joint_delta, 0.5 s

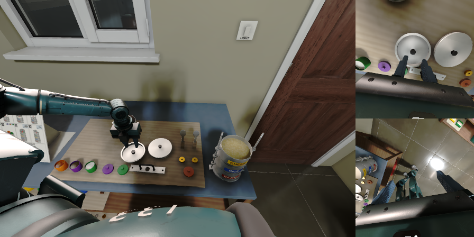R joints 140 92 -110 127 -72 114 -112, 281 -380 380, 0 1 -100, -48 -88 -1, 110. L joints 87 72 -118 105 80 -61 59, 385 380 84, 0 0 -100, 38 -92 0, 35. Torso joints 481. Base. Head 23 43. Camera 106 33 614, 67 29 -68, 39 -92 0

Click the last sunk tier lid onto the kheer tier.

R500499500499501501500500 L496480462468502545504500 B500500500 E499500
